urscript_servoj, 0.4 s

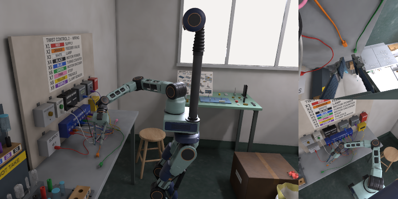R joints 43 91 78 103 -51 43 -60, 485 274 89, -10 77 -63, -99 -13 1, 27. Torso joints 382. Base. Camera 44 1430 744, 11 -95 -30, -99 -12 2
servoj([0.7503, 1.5924, 1.3529, 1.7968, -0.8846, 0.7486, -1.0396])
rq_move(205)
set_torso([0.382])
set_base([0.000, 0.000, 0.0000])

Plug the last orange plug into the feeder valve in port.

servoj([0.7277, 1.6350, 1.3347, 1.7460, -0.8839, 0.7809, -1.1137])
set_base([0.000, 0.000, -0.0002])
